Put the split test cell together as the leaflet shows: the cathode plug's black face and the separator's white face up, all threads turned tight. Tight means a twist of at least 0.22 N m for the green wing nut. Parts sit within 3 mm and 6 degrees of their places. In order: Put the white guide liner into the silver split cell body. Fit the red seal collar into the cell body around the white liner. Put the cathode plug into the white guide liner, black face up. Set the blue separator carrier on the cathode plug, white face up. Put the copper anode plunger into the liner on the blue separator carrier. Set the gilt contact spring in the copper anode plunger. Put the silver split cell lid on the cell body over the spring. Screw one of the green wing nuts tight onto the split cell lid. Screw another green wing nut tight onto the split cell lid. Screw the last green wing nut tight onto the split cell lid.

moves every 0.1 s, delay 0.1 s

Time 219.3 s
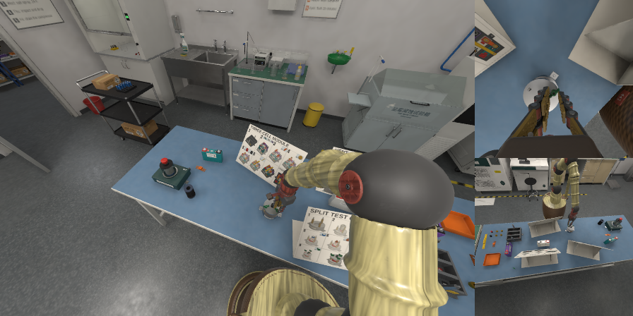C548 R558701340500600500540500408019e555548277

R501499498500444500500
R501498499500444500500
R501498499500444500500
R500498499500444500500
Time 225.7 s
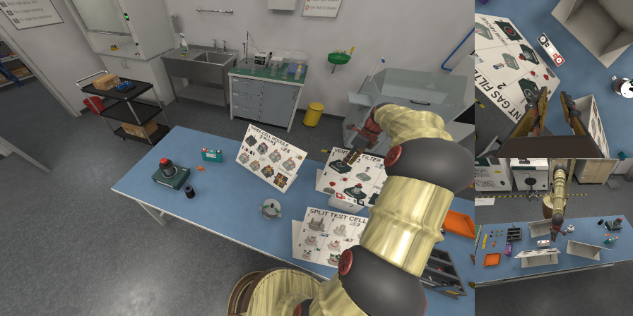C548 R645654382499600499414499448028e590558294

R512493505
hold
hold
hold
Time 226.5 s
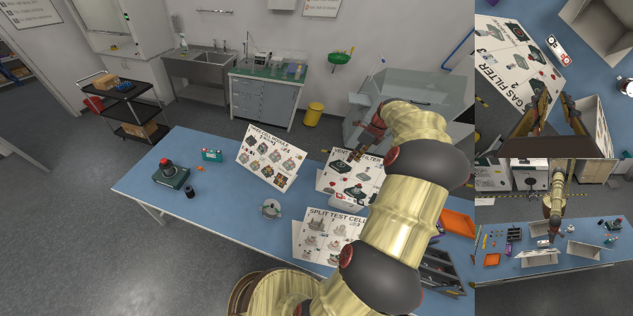C548 R650652384500600500414500448028e594562297

hold
hold
R498499499
hold
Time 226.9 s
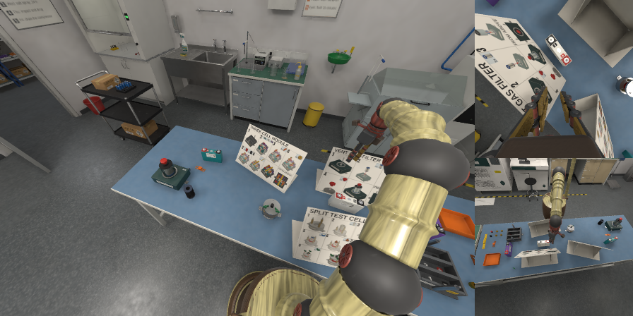C548 R649652384500600500414500448028e594562297

hold
B500499500
B500493500
B499485500
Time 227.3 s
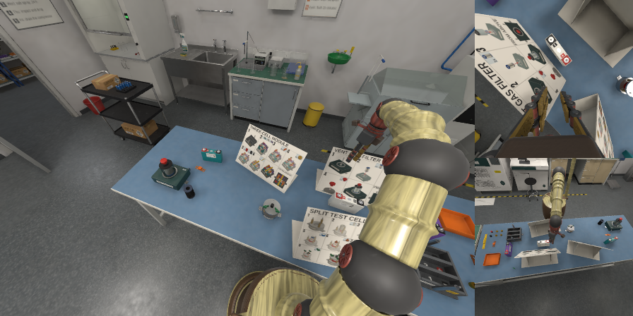C548 R649652384500600500414500448028e594562297

R501498498 B498475500
B497467500
B497458500
B497452500
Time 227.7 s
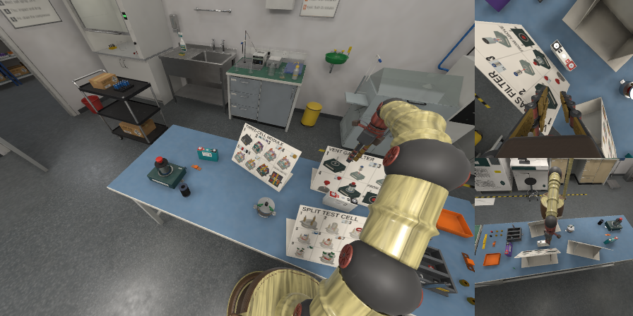C548 R650652384500600500414500448028e593562297

B497445500
B496440500
B495436500
B495433500
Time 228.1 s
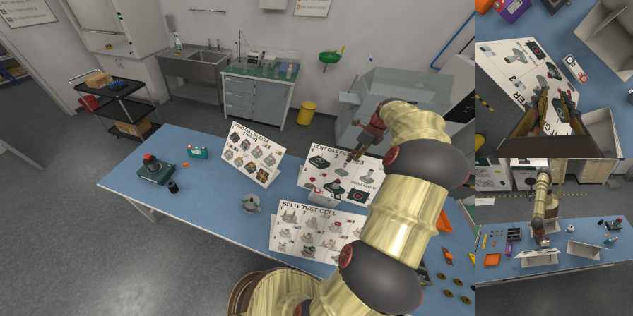C548 R650652384500600500414500448028e591562297

B495431500
B496431501
B496432500
B496434500
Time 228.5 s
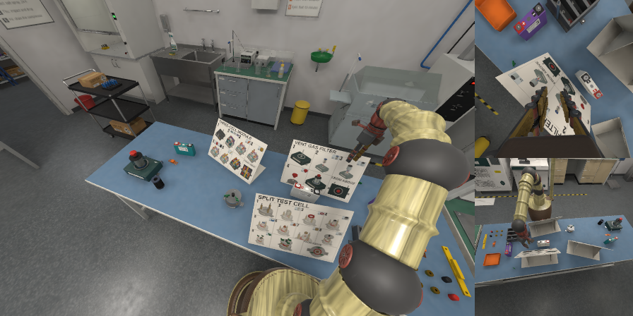C548 R649652385500600500414500448028e590562298

B495437500
B495441501
B496447500
B497454500
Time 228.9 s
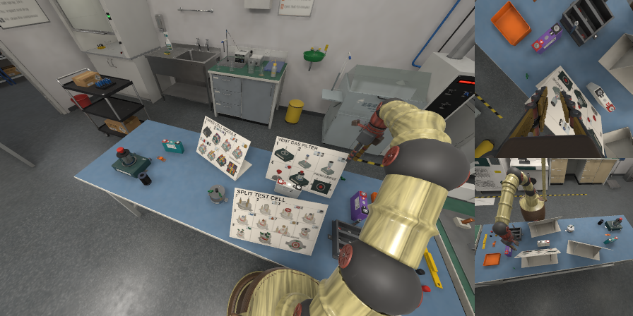C548 R649652384500600500414500448028e590562298

B498461500
B498469500
B498477500
B499487500
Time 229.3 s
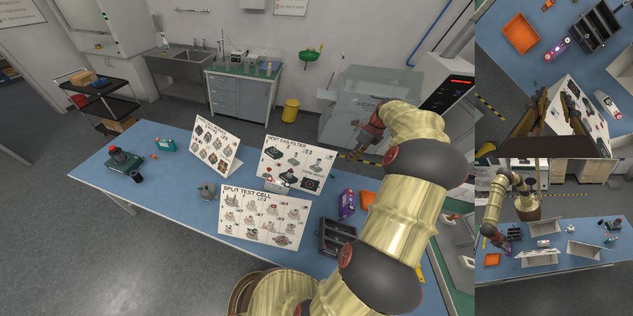C548 R648652385499600500414500448028e591562297

hold
hold
hold
hold
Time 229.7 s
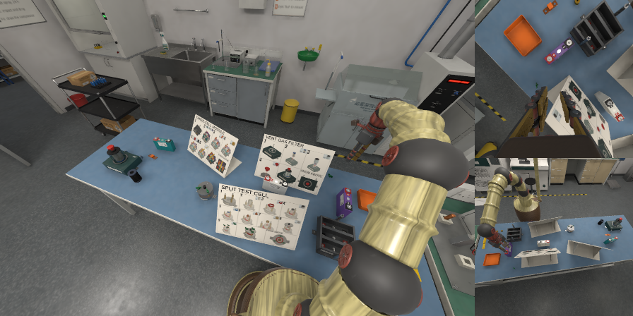C548 R649652385500600500414500448028e593562297

hold
hold
hold
hold
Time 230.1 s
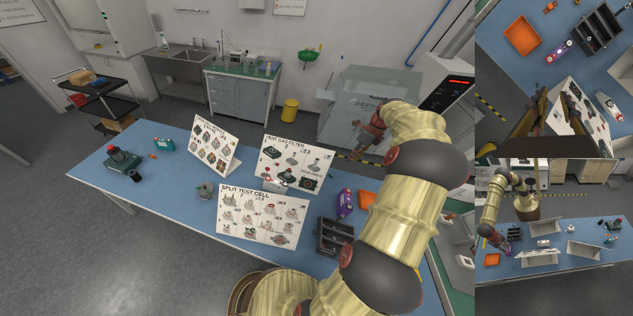C548 R649652384500600500414500448028e594562297

R501507503
R505516508
R510530513
R513537518
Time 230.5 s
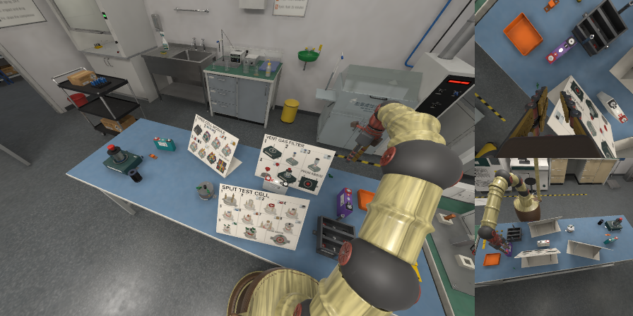C548 R651656387500600500414500448028e596564299

R515544519
R516544520
R515545519501501499500
R515545519
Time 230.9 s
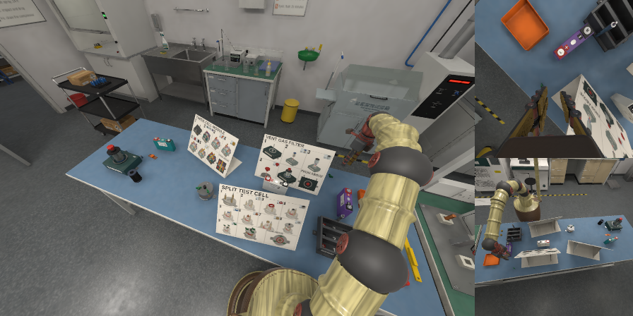C548 R657674395499600499414499448028e601578307

R513546519
R512547518
R508549518
R505549517
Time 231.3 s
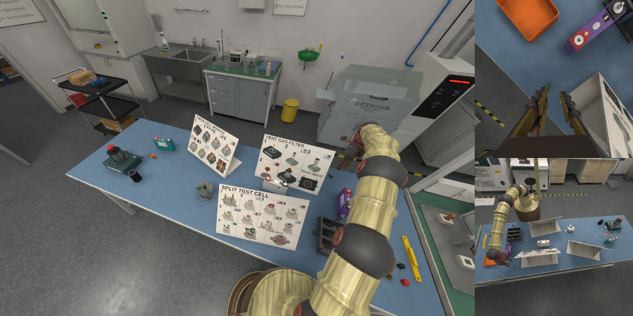C548 R663694402500600499414499449028e607595316

R501547514501501499500
R499542511
R498531506
R498521502
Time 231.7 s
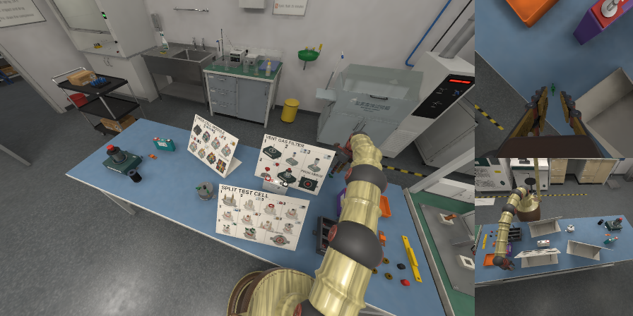C548 R664713408500600500413500450028e610613321

R498509500
hold
hold
hold
hold
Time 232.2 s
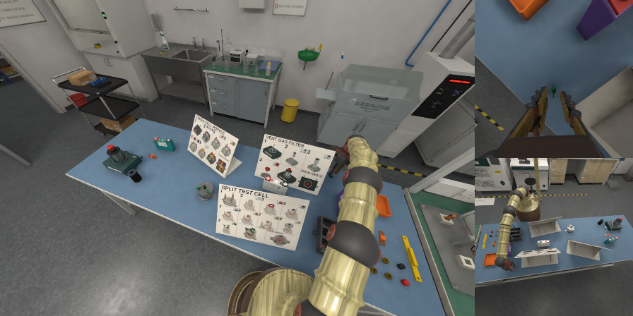C548 R664717409500600500413500450028e610617323

R500505497500501500500
R501511496
R500514496500501500500
R499510498
R498504498
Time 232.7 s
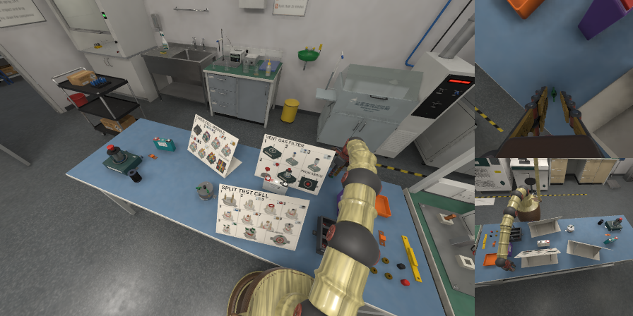C548 R665721408500600500413500451028e611620323

hold
hold
R499498498500500500472
hold
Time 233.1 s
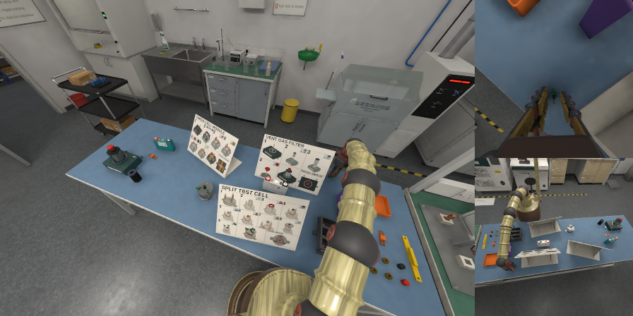C548 R665723408500600500413500451028e611620323

hold
R498498499
hold
hold
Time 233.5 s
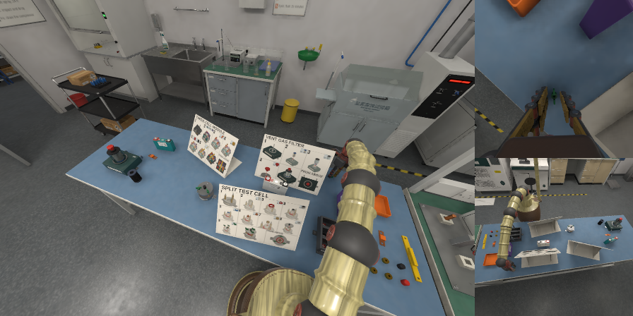C548 R665723408500600500413500451026e611621323

hold
hold
hold
hold
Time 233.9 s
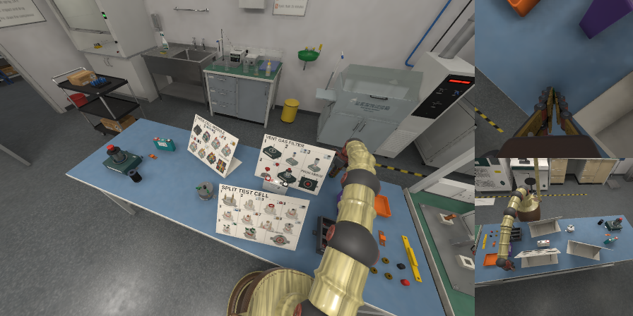C548 R665723408500600500413500451004e611621323

hold
hold
R498487498
R498474497500499500500
R498456494500497500500
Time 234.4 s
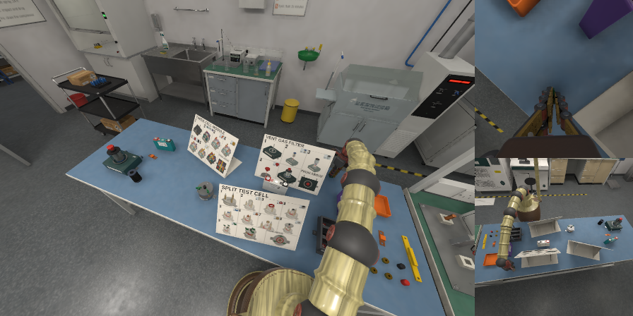C548 R665722408500600500413500451003e611620323

R496448489500494500500
R495443482500492500500
R494444475500492500500
R492450467499492500500
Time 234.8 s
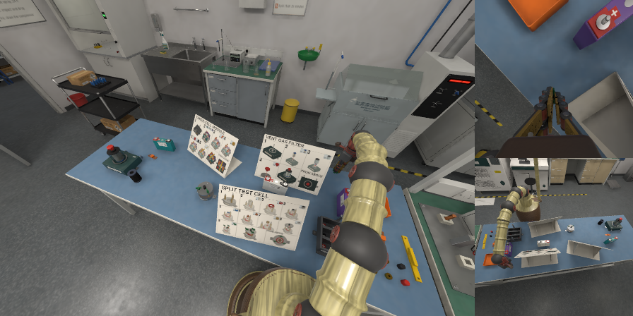C548 R664704405500600501416501445003e609604318

R488455462499491500500
R478462460499491500500
R468466463499492501500
R457472469499492501500
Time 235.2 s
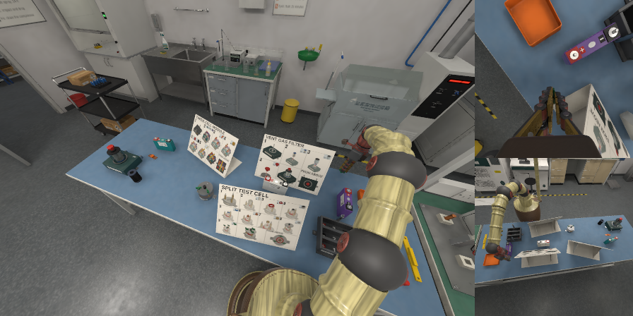C548 R659686391501600501424501436003e603581307

R450478477499491501500
R444485484499491500500
R441489488499492500500
R440492492499492501500
